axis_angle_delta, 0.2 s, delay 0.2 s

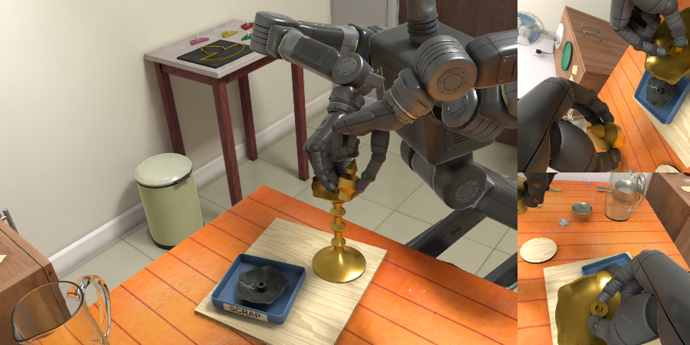R 356 249 215, -7 49 -87, 99 14 0, 6, tips 15 33 124, 16 62 125, 6 45 63, -10 42 56, -22 42 51. L 382 378 309, 38 28 -88, -59 81 0, 27, tips 15 -27 124, 23 -68 125, 7 -68 125, -10 -43 56, -22 -42 51. Base. Camera 635 1002 758, -14 -83 -53, -97 23 -10

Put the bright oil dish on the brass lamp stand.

right position: 0.0 0.0 -1.0; gripper: 0.0; thumb: 0.2 1.8 -0.6; index: 0.3 -1.7 -0.6; middle: 0.0 0.0 0.0; ring: 0.0 0.0 0.0; little: 0.1 -0.1 0.0
left position: 0.0 0.0 0.1; gripper: 1.2; thumb: 0.1 -1.4 -0.4; index: 0.0 0.8 -0.2; middle: -0.1 0.5 -0.2; ring: 0.0 0.1 0.0; little: 0.1 0.1 0.0
base: 0.0 0.0 0.0
